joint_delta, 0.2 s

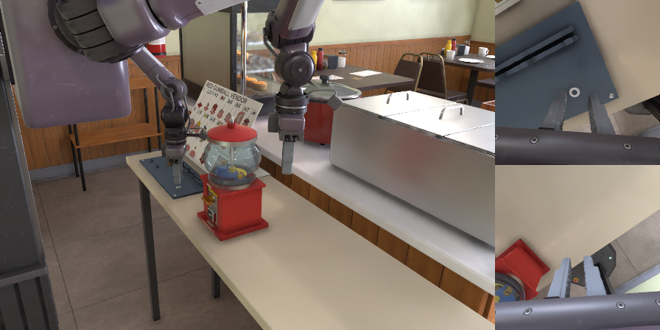R joints 114 38 -125 113 -66 11 13, 428 -173 266, -4 -2 -100, -52 -85 3, 16. L joints 76 62 -123 98 -45 -12 -88, 372 336 45, 0 -1 -100, -52 -86 1, 28. Torso joints 877. Base. Camera -65 -845 618, 47 79 -39, 86 -50 1

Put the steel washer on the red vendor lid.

L485492498480514502500500 B500500500
